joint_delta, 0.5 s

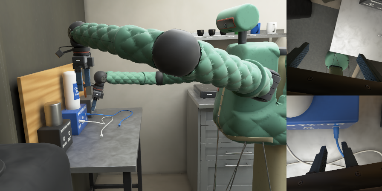R joints 74 51 -70 95 71 -82 30, 894 -333 117, 30 6 -95, 19 -98 0, 34. L joints 113 47 -96 98 -73 98 -128, 784 244 362, 0 0 -100, 0 -100 0, 110. Torso joints 649. Base. Camera 521 1230 523, 3 -98 -21, -100 -2 -4

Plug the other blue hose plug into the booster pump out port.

R477551506561593536203500 L499499500499500500499500 B500500500
